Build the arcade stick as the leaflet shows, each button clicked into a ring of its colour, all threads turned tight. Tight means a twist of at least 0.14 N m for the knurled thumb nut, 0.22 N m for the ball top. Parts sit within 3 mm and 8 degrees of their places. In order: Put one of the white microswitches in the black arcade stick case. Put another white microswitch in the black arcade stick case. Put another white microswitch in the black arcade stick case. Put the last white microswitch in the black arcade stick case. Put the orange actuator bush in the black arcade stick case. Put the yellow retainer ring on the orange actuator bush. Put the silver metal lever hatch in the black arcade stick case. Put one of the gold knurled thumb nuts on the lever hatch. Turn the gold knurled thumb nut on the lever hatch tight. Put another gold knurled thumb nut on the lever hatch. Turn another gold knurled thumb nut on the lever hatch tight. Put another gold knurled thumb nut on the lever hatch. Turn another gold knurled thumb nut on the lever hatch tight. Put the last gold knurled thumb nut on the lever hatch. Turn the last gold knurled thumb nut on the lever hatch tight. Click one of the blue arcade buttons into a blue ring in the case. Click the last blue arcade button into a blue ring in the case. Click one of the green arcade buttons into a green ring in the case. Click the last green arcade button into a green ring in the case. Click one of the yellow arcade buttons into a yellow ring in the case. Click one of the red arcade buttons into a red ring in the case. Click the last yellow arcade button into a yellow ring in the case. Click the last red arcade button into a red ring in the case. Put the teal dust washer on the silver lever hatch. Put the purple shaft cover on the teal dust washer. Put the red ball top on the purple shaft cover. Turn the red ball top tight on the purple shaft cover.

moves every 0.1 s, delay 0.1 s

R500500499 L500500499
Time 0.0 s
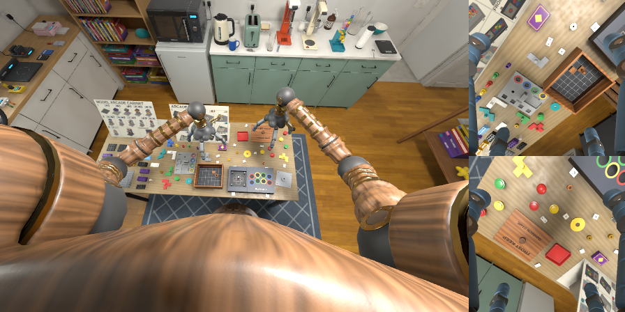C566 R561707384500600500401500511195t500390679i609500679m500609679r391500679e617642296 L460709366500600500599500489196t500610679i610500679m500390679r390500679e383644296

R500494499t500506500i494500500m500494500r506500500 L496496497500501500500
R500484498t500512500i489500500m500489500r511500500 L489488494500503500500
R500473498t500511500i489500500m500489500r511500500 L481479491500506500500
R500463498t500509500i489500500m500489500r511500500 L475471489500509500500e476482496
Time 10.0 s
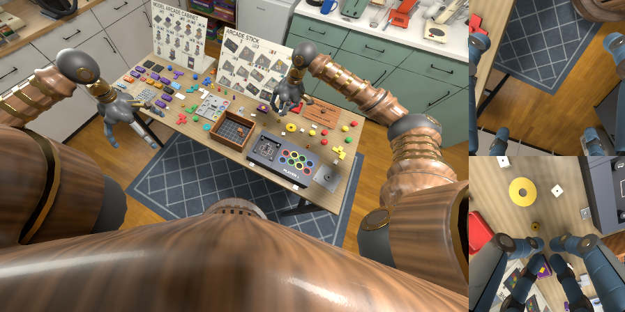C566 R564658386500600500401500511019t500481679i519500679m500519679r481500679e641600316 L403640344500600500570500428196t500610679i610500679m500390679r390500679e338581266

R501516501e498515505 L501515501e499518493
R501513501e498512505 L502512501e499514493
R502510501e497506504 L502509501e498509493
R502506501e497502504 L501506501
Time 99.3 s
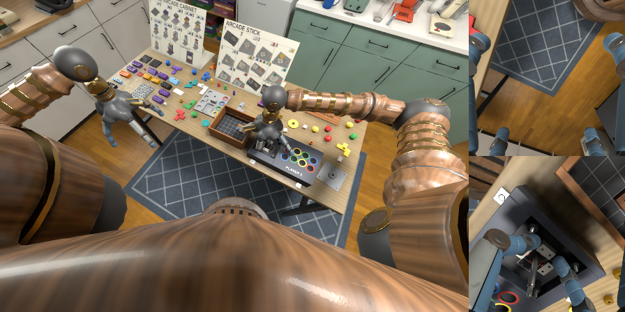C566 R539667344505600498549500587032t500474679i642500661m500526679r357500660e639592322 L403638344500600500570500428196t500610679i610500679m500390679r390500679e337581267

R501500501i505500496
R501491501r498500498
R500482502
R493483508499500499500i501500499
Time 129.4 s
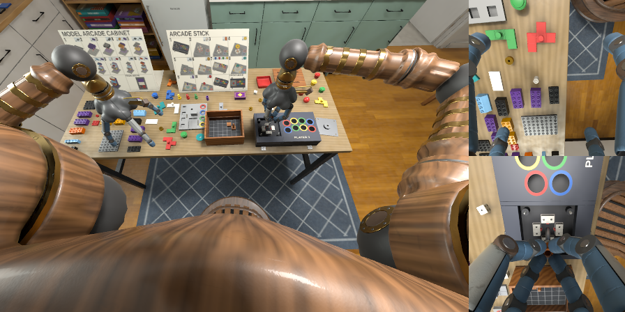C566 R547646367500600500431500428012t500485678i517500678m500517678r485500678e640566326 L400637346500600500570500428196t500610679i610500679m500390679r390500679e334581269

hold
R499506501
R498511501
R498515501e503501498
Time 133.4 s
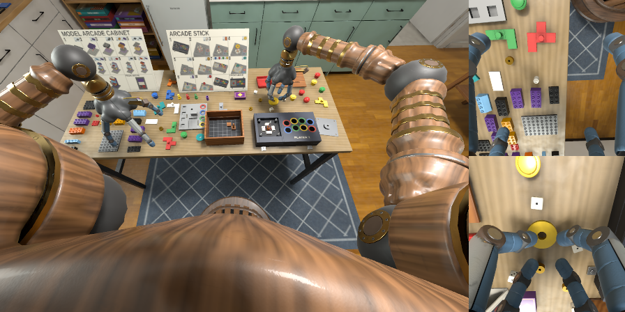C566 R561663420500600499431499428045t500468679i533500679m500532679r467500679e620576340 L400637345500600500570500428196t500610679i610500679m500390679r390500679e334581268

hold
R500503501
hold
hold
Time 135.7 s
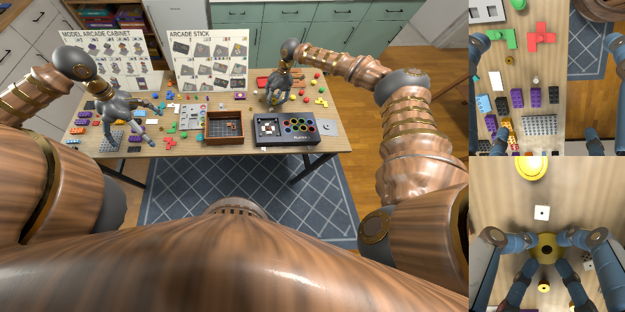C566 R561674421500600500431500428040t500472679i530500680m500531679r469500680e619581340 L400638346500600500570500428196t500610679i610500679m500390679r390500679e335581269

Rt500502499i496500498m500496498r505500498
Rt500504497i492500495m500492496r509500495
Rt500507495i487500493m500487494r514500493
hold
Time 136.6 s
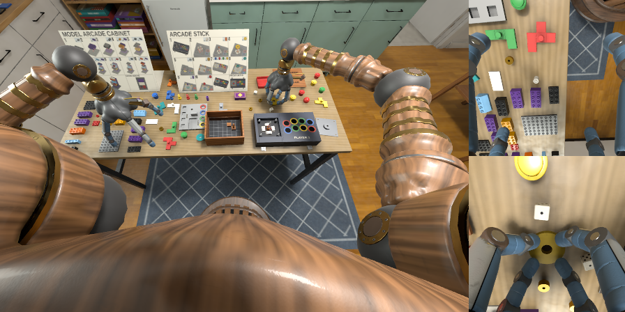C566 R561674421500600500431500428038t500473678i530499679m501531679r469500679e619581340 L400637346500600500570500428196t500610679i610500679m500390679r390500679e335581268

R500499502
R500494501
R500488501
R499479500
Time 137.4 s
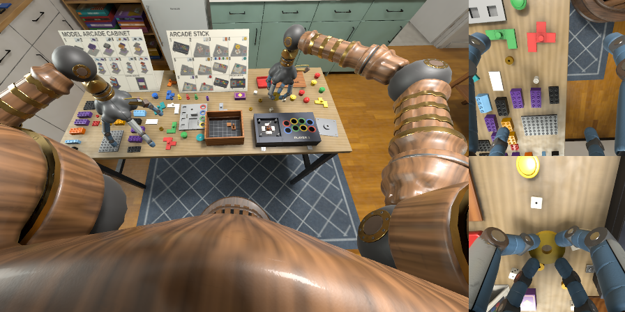C566 R560658414500600501431501428038t500473678i530499679m501531679r470500679e625573337 L400638345500600500570500428196t500610679i610500679m500390679r390500679e335581268

R486484451e529485481
R485485444e527487481
R484484442e524487482
R484485443e520488484
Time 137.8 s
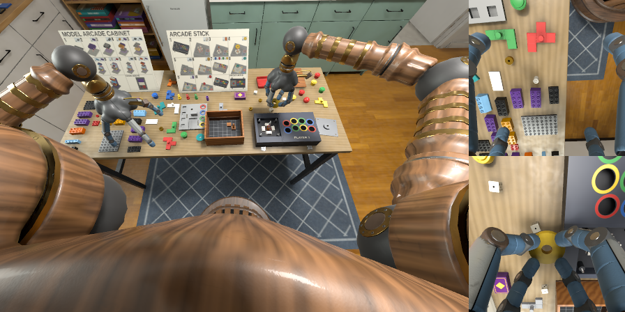C566 R553650391500600502431501428038t500473678i530499679m501531679r470501679e635567330 L400637346500600500570500428196t500610679i610500679m500390679r390500679e334581268

R485486447e517488486
R487488455e513489489
R489493464e508491493
R492503477e504498496
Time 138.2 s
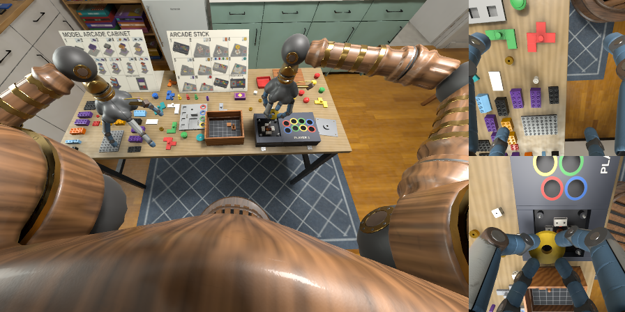C566 R549645372500600502431501428038t500473678i530499679m501531679r470501679e640565327 L400638346500600500570500428196t500610679i610500679m500390679r390500679e334581269

R496511488
R498510496t500506497i488501495m499489495r512499495
Rt500505498i490501496m499491496r510499496
R499501502499500500500
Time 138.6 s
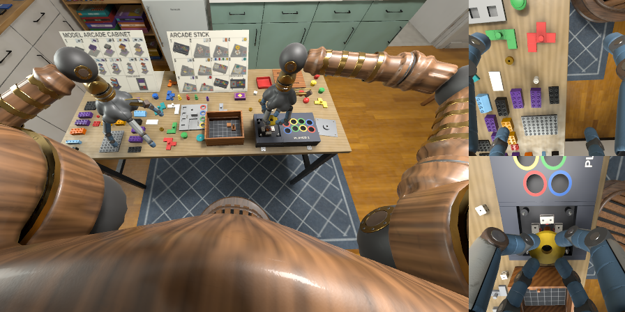C566 R547648367500600500431500428038t500473678i530499679m501531679r470500679e641567326 L400638346500600500570500428196t500610679i610500679m500390679r390500679e335582269

hold
R499502501
R498508501
R498514501
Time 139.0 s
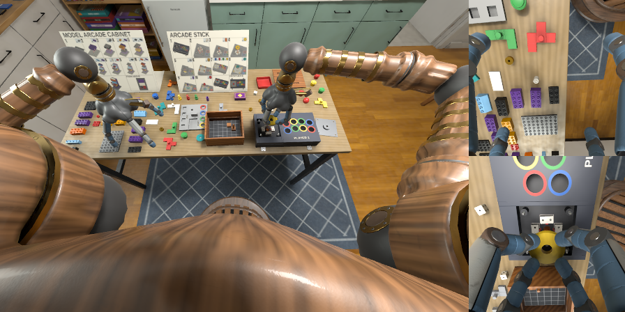C566 R547648367500600500431500428038t500473678i530499679m501531679r470500679e641567326 L400638346500600500570500428196t500610679i610500679m500390679r390500679e335582269

R498518501
R499521501
R499524501
R499526502e501507499
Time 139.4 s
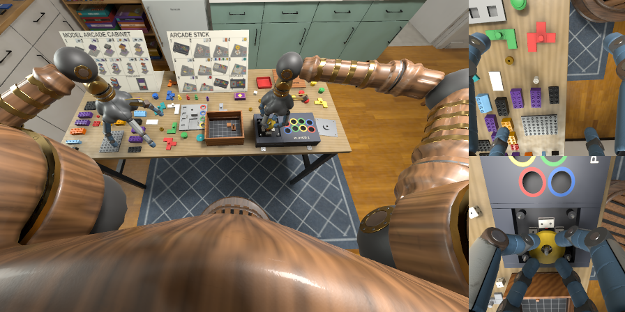C566 R547657367500600500431500428038t500473678i530499679m501531679r470500679e640573326 L400638346500600500570500428196t500610679i610500679m500390679r390500679e335582269

R500523501e501505499
R499516501
R499509501t500506497i489501495m499490496r511500495
hold
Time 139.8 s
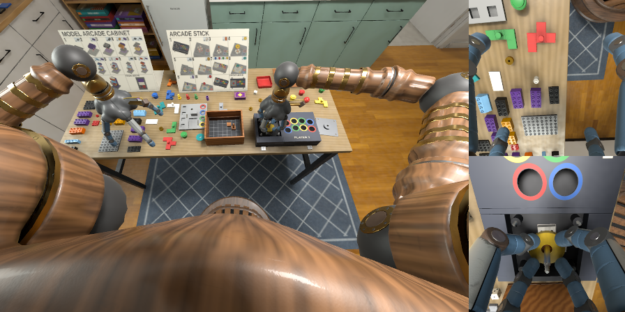C566 R547663367500600500431500428038t500473678i530499679m501531679r470500679e639575326 L400637346500600500570500428196t500610679i610500679m500390679r390500679e334581269

Rt500503498i492501496m499493497r508500496
Rt500498500i499501499m499499499r501499499
Rt500494501i503501500m499503500r497499500
Rt500493501m499504500r496500500
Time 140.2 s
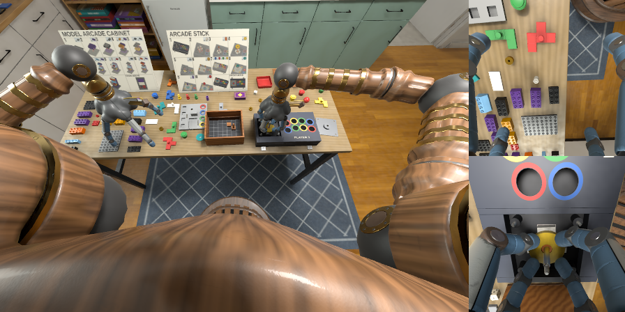C566 R547663367500600500431500428040t500471678i530500679m500530678r470500679e639575326 L400637346500600500570500428196t500610679i610500679m500390679r390500679e334581269

Rt500495501i504501500r496500500
Ri502500500r498500500
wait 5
R500501501
R500500501
hold
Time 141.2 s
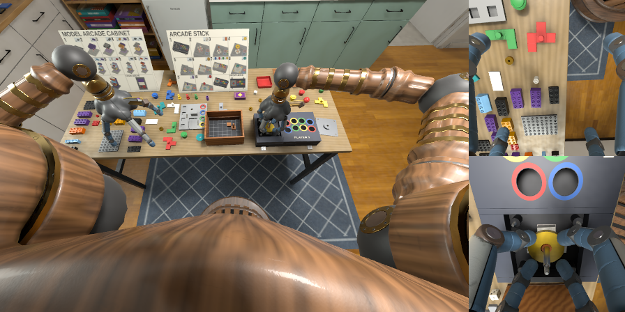C566 R547663367500600500431500428049t500466679i534500679m500534679r466500679e639574326 L400637346500600500570500428196t500610679i610500679m500390679r390500679e334581269

hold
hold
R506495502t500507500i495500500m500495500r506500500
R516488503t500511500i489500500m500489500r511500500
R532490505t500503499i496500499m500496499r504500499
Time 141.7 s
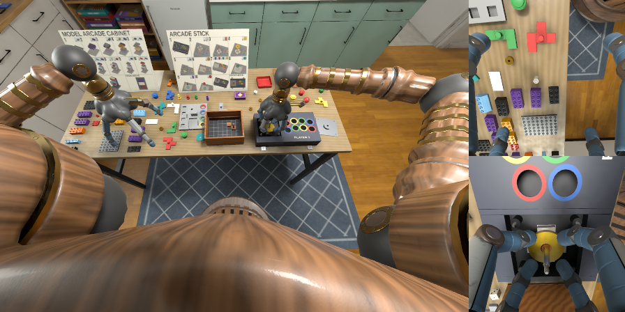C566 R548662367500600500431500428047t500467679i533500679m500534679r467500679e640574326 L400637346500600500570500428196t500610679i610500679m500390679r390500679e335581269

R546497506t500506497i490500496m500491496r509500496
R558501507t500503500i497500500m500497500r504500500e534489462
R564501508r503500501e534485459
R567501508i499500502r501500502e532487457
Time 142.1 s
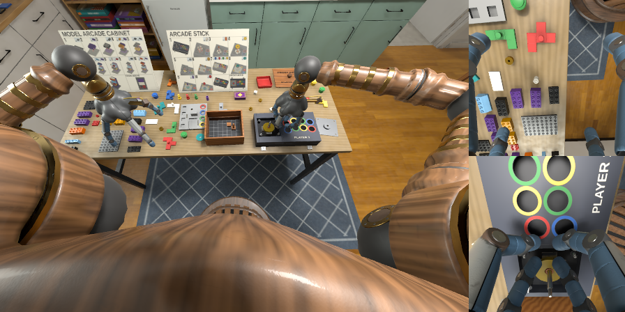C566 R570659369500600500431500428029t500476678i523500678m500524677r477500678e654569310 L400637346500600500570500428196t500610679i610500679m500390679r390500679e334581269

R567500509t500501499i498500499m500499499r502500499e528489458
R567500509t500501500i499500500m500498500r501500500e524489460
R567500509e521493461
R566500509e518492464
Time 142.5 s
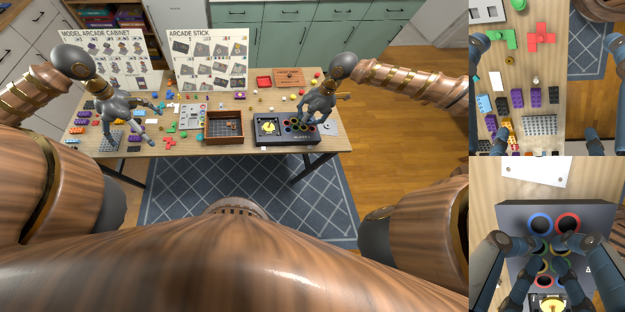C566 R596658372499600500431499428027t500477678i522500678m500524678r478500678e662566298 L400637346500600500570500428196t500610679i610500679m500390679r390500679e334581269

R562501508e515491468
R553505507
R542510506501500499500
R524517504
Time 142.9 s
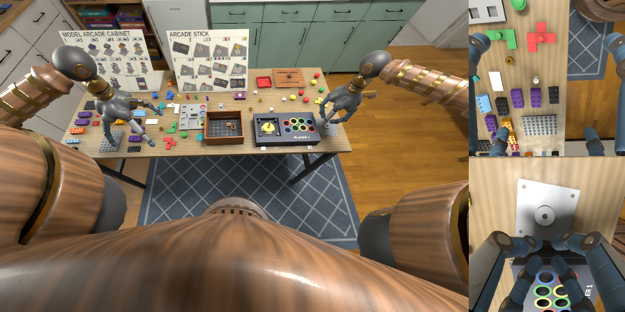C566 R626659376499600500431499428025t500478679i523500679m500523679r478500679e668567286 L400637346500600500570500428196t500610679i610500679m500390679r390500679e334581269

R508521502
R500514502
hold
R499502501
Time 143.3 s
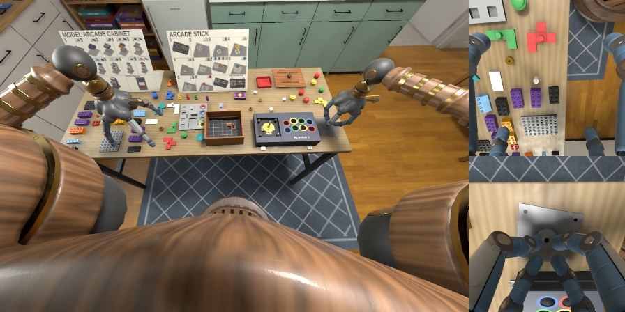C566 R630665376500600500431500427025t500478679i523500679m500523679r478500679e668571285 L400637346500600500570500428196t500610679i610500679m500390679r390500679e334581269

hold
hold
hold
R500509501e502498495
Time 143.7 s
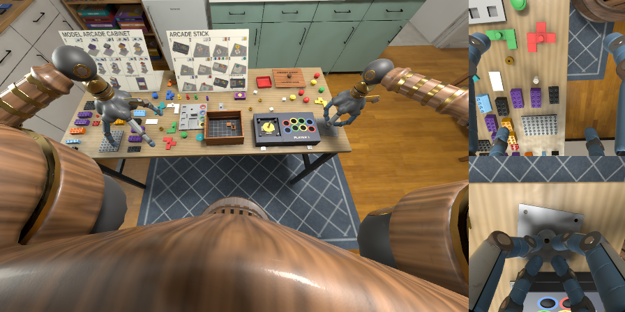C566 R630666376500600500431500428025t500478679i523500679m500523679r478500679e668571285 L400637346500600500570500428196t500610679i610500679m500390679r390500679e334581269

R500517502e501502497
R500520502
R499517501
R499510501
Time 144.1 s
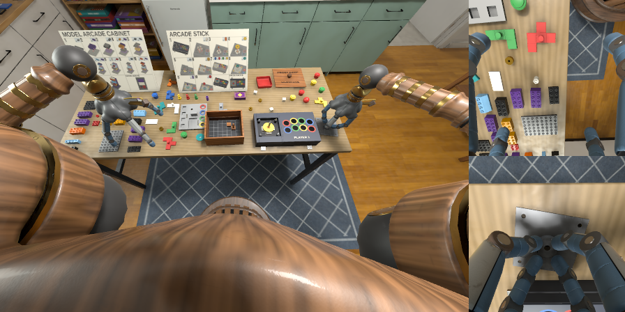C566 R630673376500600500431500428025t500478679i523500679m500523679r478500679e667574286 L400637346500600500570500428196t500610679i610500679m500390679r390500679e334581269

hold
hold
Rt500503500i497500500m500498500r502500500
Rt500505500i495500500m500495500r504500500
Rt500505500i495500500
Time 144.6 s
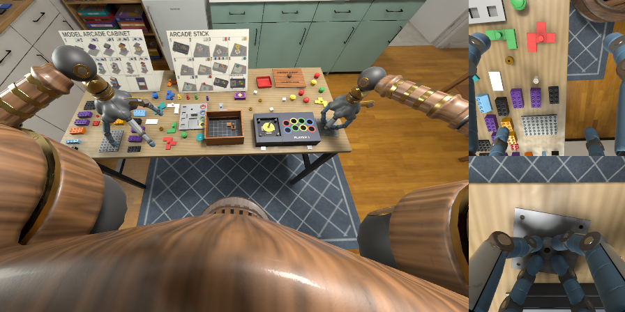C566 R630673376500600500431500427024t500479679i522500679m500522679r478500679e667574286 L400637346500600500570500428196t500610679i610500679m500390679r390500679e334581269

Rt500505500i494500500m500494500r505500500
Ri494500499m500493499r500500499
Rt500503498i494500497m500494497r506500497
Rt500506496i490500494m500490494r510500494
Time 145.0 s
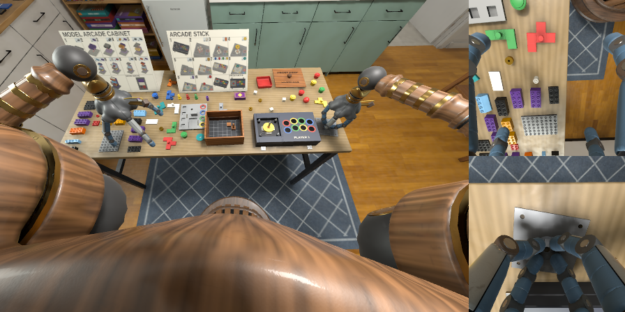C566 R630672376500600500431500427018t500483680i519499680m500520680r479500679e667574286 L400637346500600500570500428196t500610679i610500679m500390679r390500679e334581269

Rt500508495i487501492m500487492r514500493
Rt500508495
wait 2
R500503501
R500501501
R500500502
R499498502
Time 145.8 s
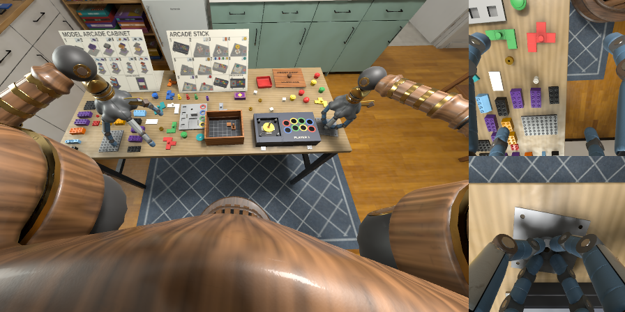C566 R630673376500600500431500427018t500483679i519500679m499521680r479499679e667574286 L400637346500600500570500428196t500610679i610500679m500390679r390500679e334581269

R499493501
R499487501
R499477501
R497468501e505476492
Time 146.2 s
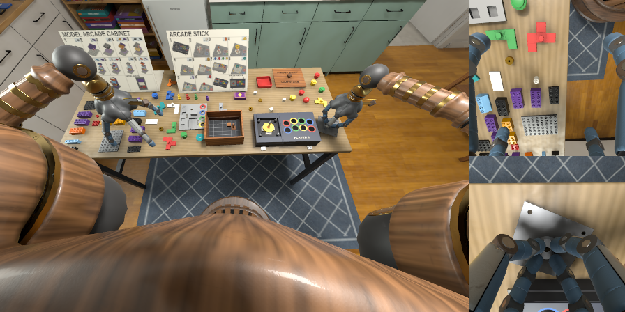C566 R630668376500600501431500427016t500484678i519502679m499520679r480498679e668571285 L400637346500600500570500428196t500610679i610500679m500390679r390500679e334581269

R488466500e504474494
R475469498499499500500e501476500
R460478497499498500500
R447487497499496500500
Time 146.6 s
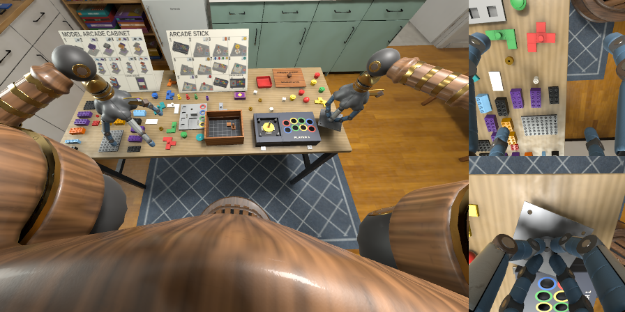C566 R623653375500600500432501427016t500484678i519502679m499520679r480498679e667562288 L400637346500600500570500428196t500610679i610500679m500390679r390500679e334581269

R440491496499495500500e493494517
R437491495500496500500e490492521
R436491494500496500500e488493524
R435492494499496501500e484492528
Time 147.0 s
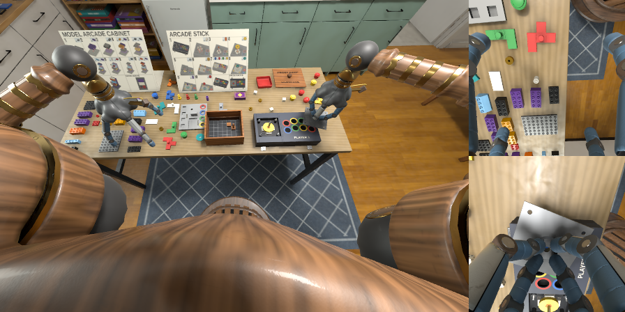C566 R600650373501600500436501423016t500484678i519502679m499520679r480498679e663561296 L400637346500600500570500428196t500610679i610500679m500390679r390500679e334581269

R435492495499496501500e482492530
R436491495500496501500e479495531
R438491495500496501500e477496531
R442492495500496501500e474497531
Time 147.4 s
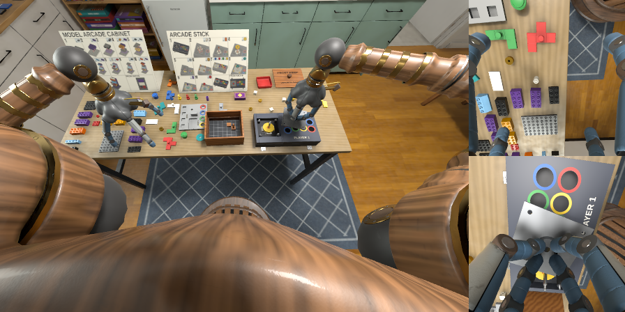C566 R569645369500600501441501419016t500484678i519502679m499520679r480498679e651560315 L400638346500600500570500428196t500610679i610500679m500390679r390500679e334581269

R451494496499497500500e475496528
R461497497499497500500e479496522
R474504499
R486512499
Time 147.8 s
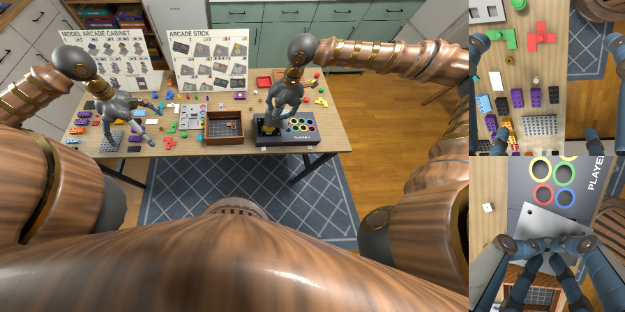C566 R551642367501600500445501417016t500484678i519502679m499520679r480498679e642559324 L400637346500600500570500428196t500610679i610500679m500390679r390500679e335581269

R495510500
hold
hold
hold
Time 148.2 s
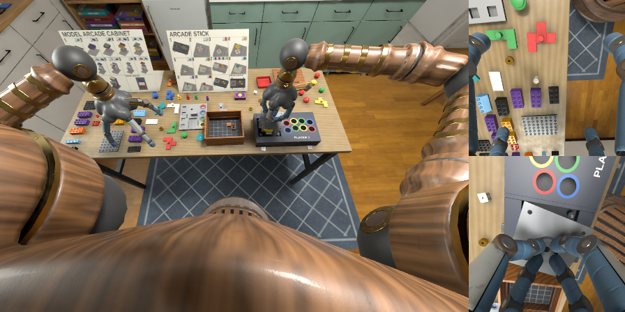C566 R547645367500600500445500416016t500484678i519502679m499520679r480498679e640561326 L400637346500600500570500428196t500610679i610500679m500390679r390500679e334581269

R499502502500493500500
R499503502500487500500
R499503501500486501500
R499503501500488501500
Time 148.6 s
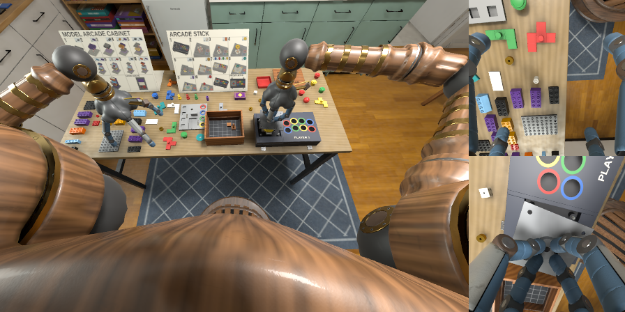C566 R547646367500600500456500410016t500484678i519502679m499520679r480498679e640562326 L400637346500600500570500428196t500610679i610500679m500390679r390500679e334581269

R499502501500493500500
hold
R499501501
R499501501500500500500
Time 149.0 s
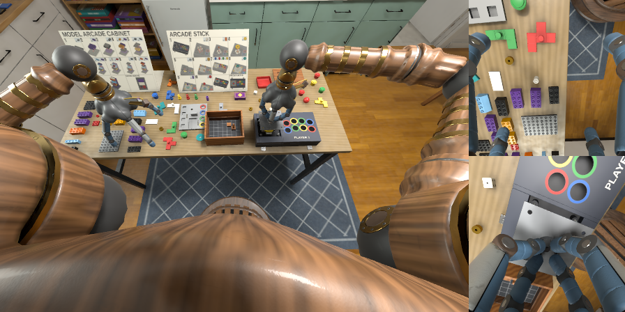C566 R547646367500600500464500407016t500484678i519502679m499520679r480498679e640562326 L400637346500600500570500428196t500610679i610500679m500390679r390500679e334581269

R499502501
R500507501e501496499
R500512501
R500516502
R499518502
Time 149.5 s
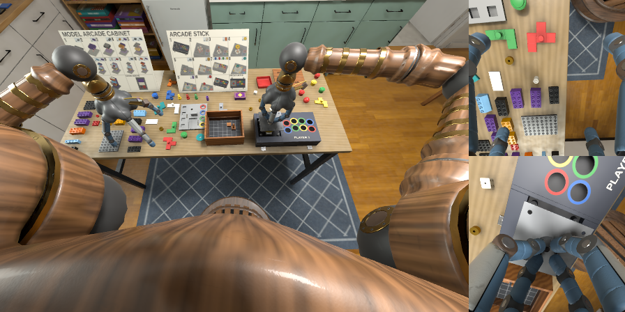C566 R547649367500600500464500407016t500484678i519502679m499520679r480498679e640564326 L400637346500600500570500428196t500610679i610500679m500390679r390500679e334581269

R499520501
R500521501
R500518501
R499514501
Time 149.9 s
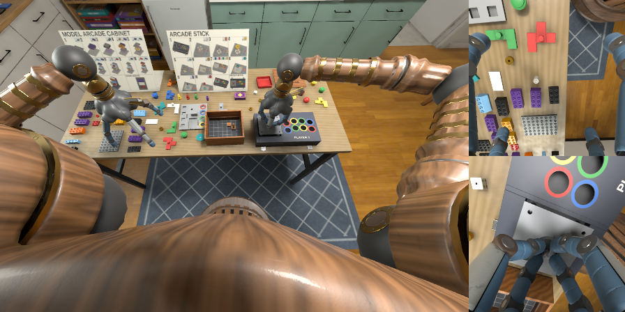C566 R547657367500600500464500407016t500484678i519502679m499520679r480498679e640569326 L400637346500600500570500428196t500610679i610500679m500390679r390500679e334581269

R499508501
R499504501
Rt500504497i492498495m501492495r509502495
Rt500497499i499498498m501499498r502502498
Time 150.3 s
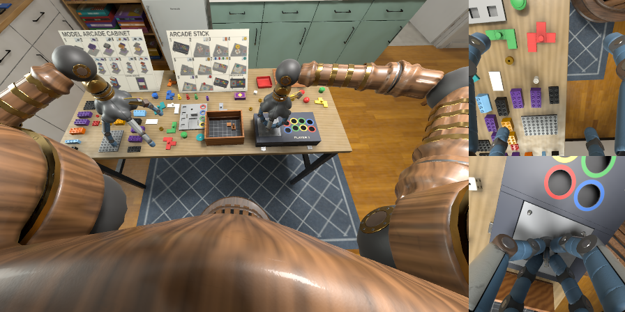C566 R547660367500600500464500407016t500484678i519502679m499520679r480498679e640570327 L400637346500600500570500428196t500610679i610500679m500390679r390500679e334581269

Rt500493501i504498500m501504500r497502500
Rt500493501i505499500r496502500
Rm501505501
hold
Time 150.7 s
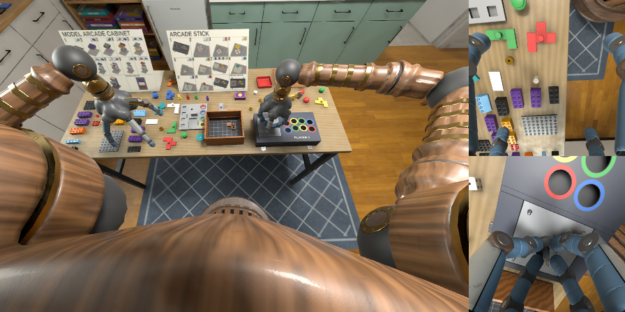C566 R547660367500600500464500407026t500477679i522500679m500522679r478500679e640570327 L400637346500600500570500428196t500610679i610500679m500390679r390500679e334581269

Ri501500500m500501500
hold
hold
R500490501e502486499
R499479503t500499500i501500500m500501500r499500500
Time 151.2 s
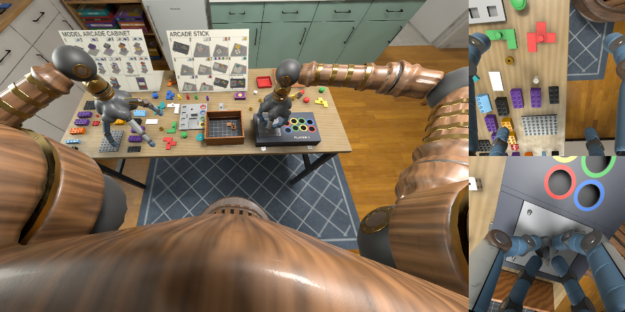C566 R547660367500600500464500407029t500476679i524500679m500524679r476500679e640570327 L400637346500600500570500428196t500610679i610500679m500390679r390500679e334581269

R494472511
R489476520
R482493535500499499500
R475513547e467503526
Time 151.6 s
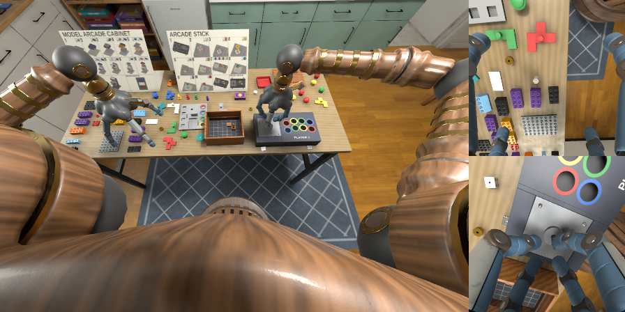C566 R545649371499600500464500407030t500475679i525500679m500525679r476500679e637564329 L400637346500600500570500428196t500610679i610500679m500390679r390500679e334581269

R471523552500499500500e462510527
R471524552500499500500e462512524
R475523546e463511521
R479520539e469508516
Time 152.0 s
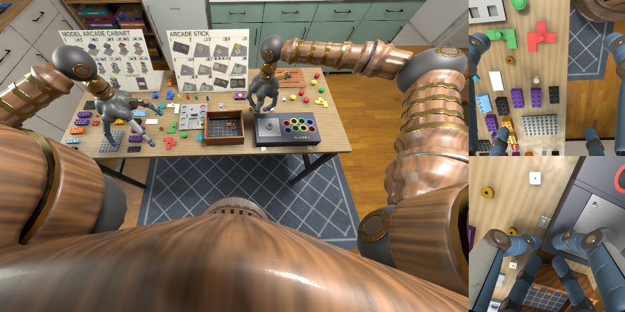C566 R534656391500600499466499406030t500475679i525500679m500525679r475500679e621569340 L400638346500600500570500428196t500610679i610500679m500390679r390500679e335581268

R484515530502499500500
R489511522
R495507512
hold
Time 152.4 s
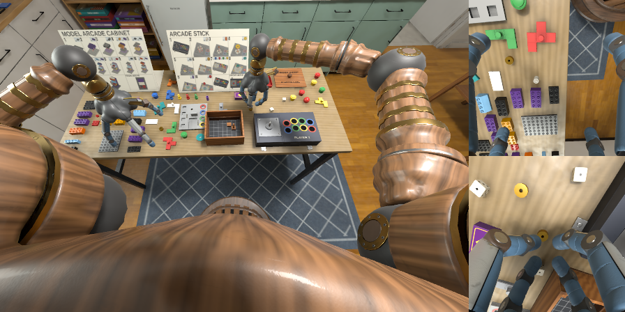C566 R526662405500600500467500406030t500475679i525500679m500525679r475500679e608573347 L400637345500600500570500428196t500610679i610500679m500390679r390500679e335581268

hold
hold
R500512502500498500500
R501521503500496500500
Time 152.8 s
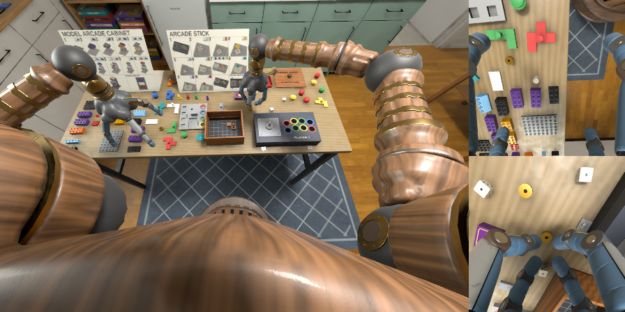C566 R526663405500600501467501406030t500475679i525500679m500525679r475500679e607574347 L400637345500600500570500428196t500610679i610500679m500390679r390500679e335581268

R501524502
R501521502500498500500e502506498
R500519501e501503499
R500517501e503503498
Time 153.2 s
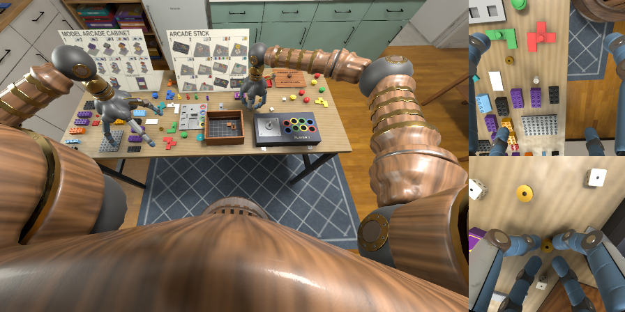C566 R527672406500600500471500404030t500475679i525500679m500525679r475500679e606579346 L400637345500600500570500428196t500610679i610500679m500390679r390500679e335581268

R500511501e504501498
hold
hold
R500502501t500503500i498500500m500497500r503500500
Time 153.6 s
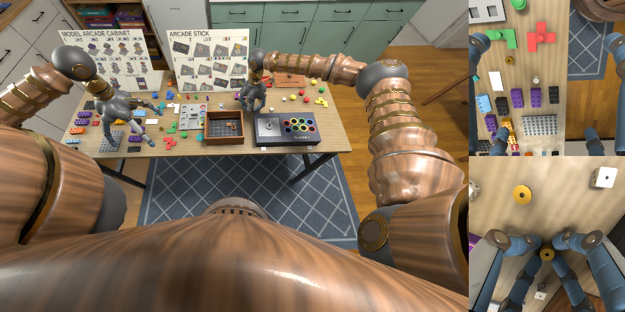C566 R527675406500600500471500404030t500475679i525500679m500525679r475500679e606580346 L400637345500600500570500428196t500610679i610500679m500390679r390500679e335581268

Rt500508500i492500500m500492500r508500500
Rt500505500i496500500m500496500r503500500
Rt500504498i493500497m500494497r506500497
Rt500505497i491500495m500491495r509500495
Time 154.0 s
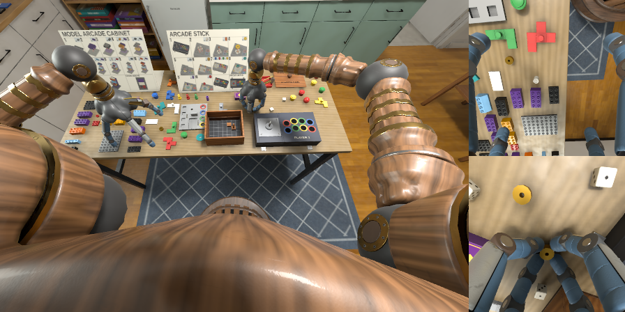C566 R527675406500600500471500404019t500481678i519500678m500520679r480500678e606580346 L400637345500600500570500428196t500610679i610500679m500390679r390500679e335581268

Rt500504498i494500497m500494497r507500497
Rt500503499r505500498
Rr505500498
hold
Rm500495498
Rr506500497
